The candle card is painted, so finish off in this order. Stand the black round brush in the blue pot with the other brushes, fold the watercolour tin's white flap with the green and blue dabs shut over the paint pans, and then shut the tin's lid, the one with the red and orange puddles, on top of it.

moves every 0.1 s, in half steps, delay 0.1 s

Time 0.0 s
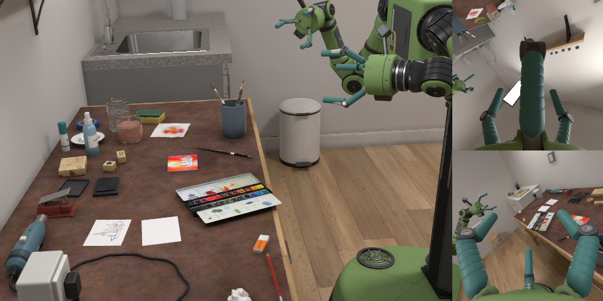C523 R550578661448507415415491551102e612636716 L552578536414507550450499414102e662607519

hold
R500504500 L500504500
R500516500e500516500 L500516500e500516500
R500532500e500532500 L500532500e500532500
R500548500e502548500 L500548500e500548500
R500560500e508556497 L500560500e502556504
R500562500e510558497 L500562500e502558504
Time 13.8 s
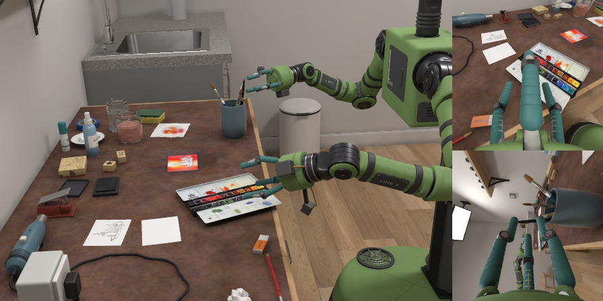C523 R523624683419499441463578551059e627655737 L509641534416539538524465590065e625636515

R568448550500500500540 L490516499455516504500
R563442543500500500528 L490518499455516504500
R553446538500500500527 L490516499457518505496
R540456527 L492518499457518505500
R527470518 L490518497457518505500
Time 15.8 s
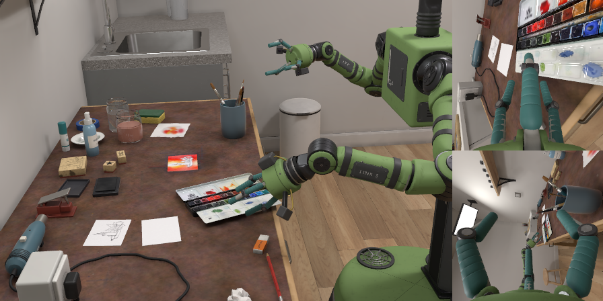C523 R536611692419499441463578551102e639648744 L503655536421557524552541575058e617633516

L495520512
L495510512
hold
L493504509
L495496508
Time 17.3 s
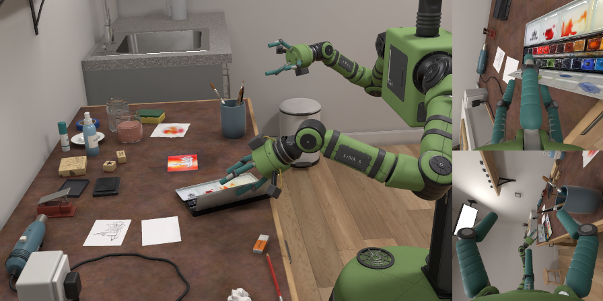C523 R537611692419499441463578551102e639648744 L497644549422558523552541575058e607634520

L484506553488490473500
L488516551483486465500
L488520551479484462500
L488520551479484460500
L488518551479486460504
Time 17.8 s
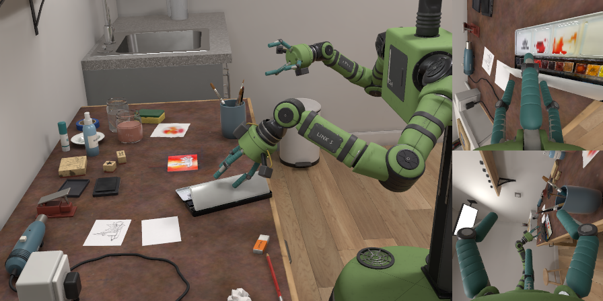C523 R537611692419499442463578551102e639648744 L494647561439579506555537575058e590632530

L490518551479486460500
L490518551479486460503
L490518551479484460500
L490516551479484460500
L492516552479484460500
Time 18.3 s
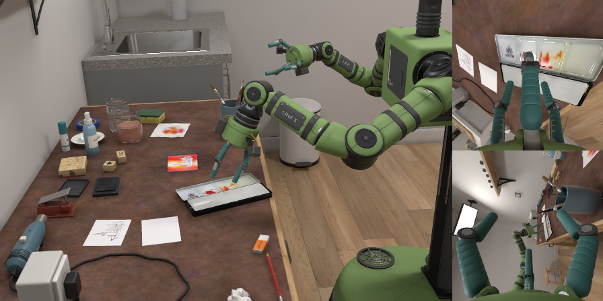C523 R536611692419499442463578551102e639648744 L492651572466593487557532576063e572624549

L492514552481486460503
L492514546483486465500
L493510538484488471500
L496508526488492479500
L499504518493494487500
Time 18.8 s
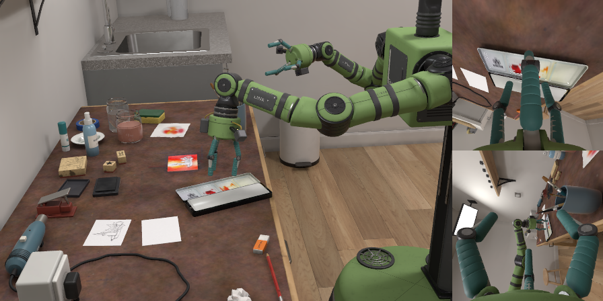C523 R536611692419499442463578551102e639648744 L490654580488596474557528578066e562611572

L499504508496498494500
hold
hold
hold
L502520496
L505538490
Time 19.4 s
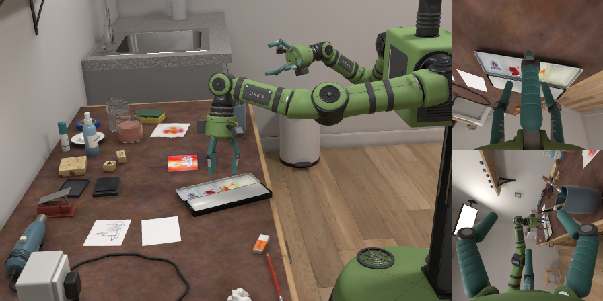C523 R537611692419499441463578551102e639648744 L490654582491596473557527578066e561609576

L507546487
L505540488
L505526492
L504514494
L505508490
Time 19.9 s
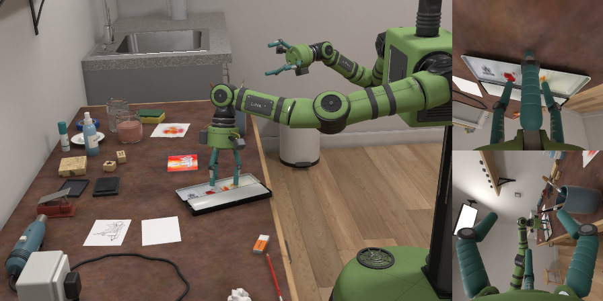C523 R537611692419499441463578551102e639648744 L491661580491596473557527578066e563615573

L505508486
L505508484
L505508484
L505506488
L503504490
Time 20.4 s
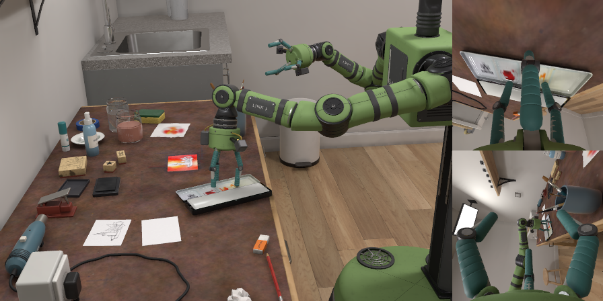C523 R537611692419499441463578551102e639648744 L492662578491596474557527578066e563616571

L503502492
L503500492
L503496492
L503494492
L502490494
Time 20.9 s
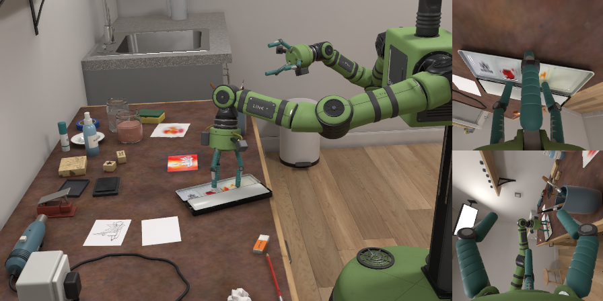C523 R537611692419499441463578551102e639648744 L493661577491596473557527578066e563616570

L500488494
L500484496
L502482496
L502480494
L503476492
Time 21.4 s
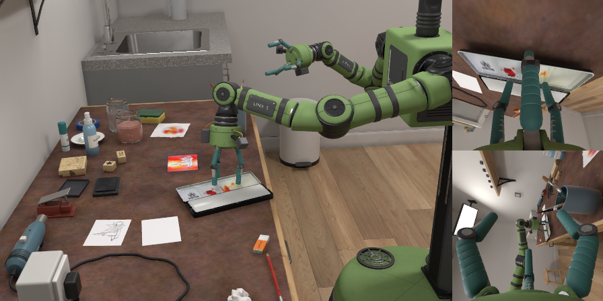C523 R536611692419499441463578551102e639648744 L493658576491596473557527578066e563615569

L503474492
L505474492
L505472488496500498500
L507470487492498497500
L507466483488498495500
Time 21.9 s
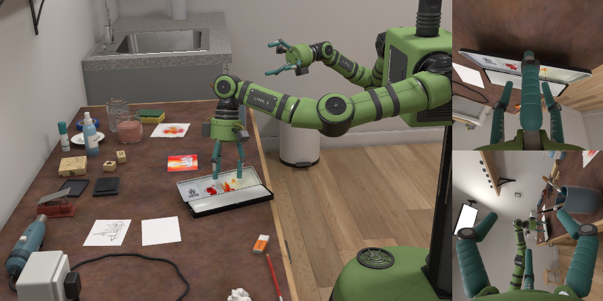C523 R536611692419499441463578551102e639648744 L494652573492595471557528577066e563612567

L512464481485496493500
L512458473479496490500
L517458467475494488500
L519462461473494488500
L521468460475494490500e496470496
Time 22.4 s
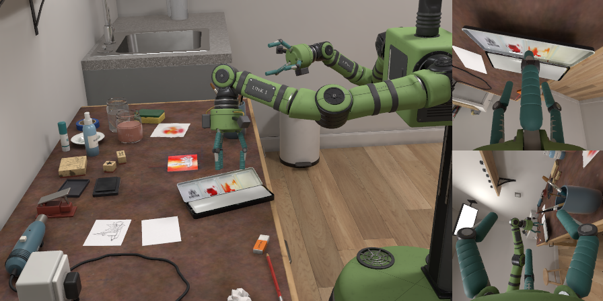C523 R537611692419499441463578551102e639648744 L497643567500590457556536574066e562606570

L522476454479496492500e502472472
L522482450485496493500e507468458
L517492461
hold
hold
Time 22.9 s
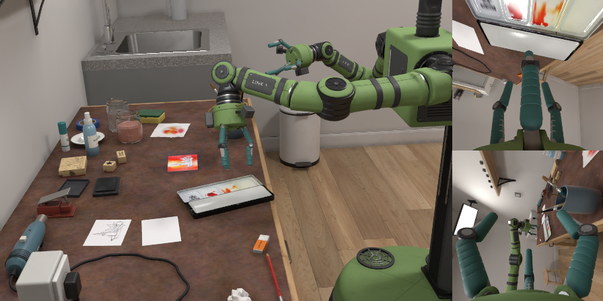C523 R537611692419499441463578551102e639648744 L501640559505585447556541571066e562602564

hold
L497506508504502500500
L493514517510502501500
L487528537520504502500
L480540553530504502500
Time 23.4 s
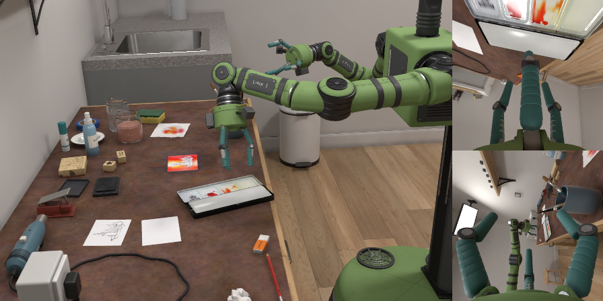C523 R537611692419499441463578551102e639648744 L500642562504588452557538573066e562602565

L477550564536506503500
L475554566540506503500
L477548562536506505500
L480540553530506504500
L485528539522504504500
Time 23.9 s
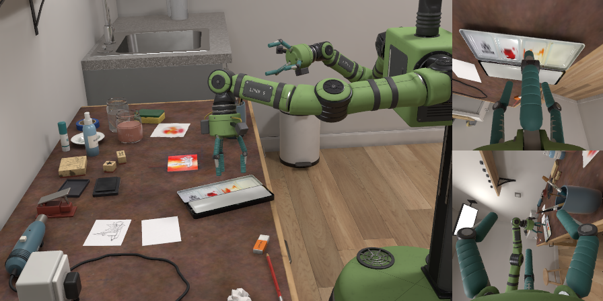C523 R536611692419499441463578551102e639648744 L495651574501597474560520578066e562605570

L490520523516504501500
L495508514
hold
hold
L500500500
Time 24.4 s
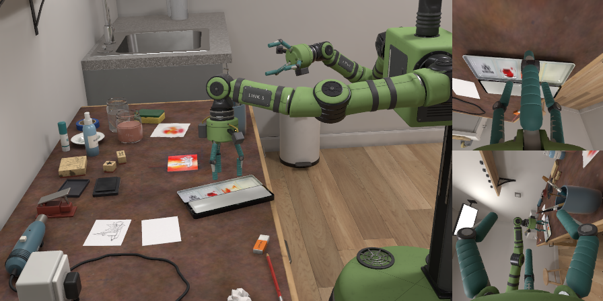C523 R537611692419499441463578551102e639648744 L494655578500599483561514578066e561606571

hold
L500504498
L500520496
L503536492
L503544492
L503540492
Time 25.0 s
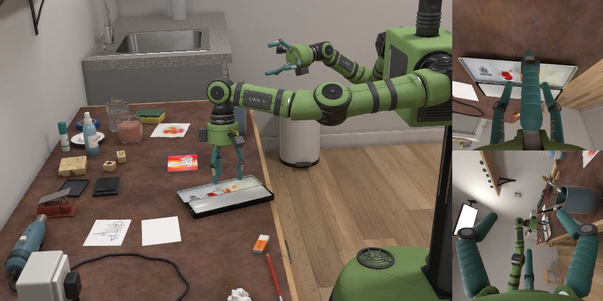C523 R537611692419499441463578551102e639648744 L494659577500599483561514578066e562608570

L502526494
L504516494
L505508490
L505508486
L505506484
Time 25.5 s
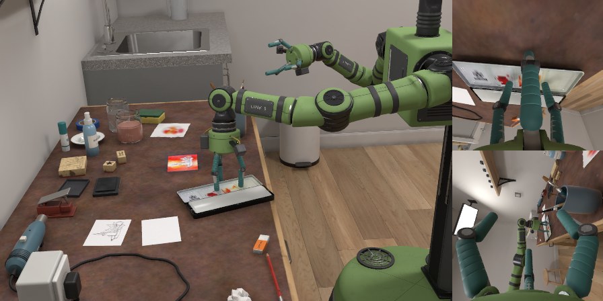C523 R537611692419499441463578551102e639648744 L495662576499599483561514578066e563611568

L505506484
L505504486
hold
L503500492
L500498494
